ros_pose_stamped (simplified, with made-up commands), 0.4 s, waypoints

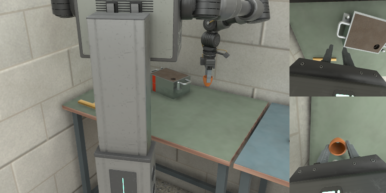R 487 -292 120, 0 0 -100, -99 -14 0, 50. L 601 50 181, 0 -1 -100, -59 -81 0, 30. Base. Camera -1040 -275 732, 88 19 -43, 20 -98 -2
right_pose: {position: {x: 0.4871, y: -0.2920, z: 0.1199}, orientation: {x: 0.755, y: -0.656, z: 0.000, w: 0.000}}
right_gripper: {position: 0.0501}
left_pose: {position: {x: 0.6009, y: 0.0504, z: 0.1812}, orientation: {x: 0.950, y: -0.312, z: 0.003, w: 0.003}}
left_gripper: {position: 0.0298}
base: {forward: 0.0000, left: 0.0000, turn_left: 0.000}

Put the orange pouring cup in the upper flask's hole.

right_pose: {position: {x: 0.4949, y: -0.1895, z: 0.1621}, orientation: {x: 0.755, y: -0.656, z: 0.000, w: 0.001}}
right_gripper: {position: 0.0462}
left_pose: {position: {x: 0.6009, y: 0.0508, z: 0.1813}, orientation: {x: 0.950, y: -0.312, z: 0.003, w: 0.004}}
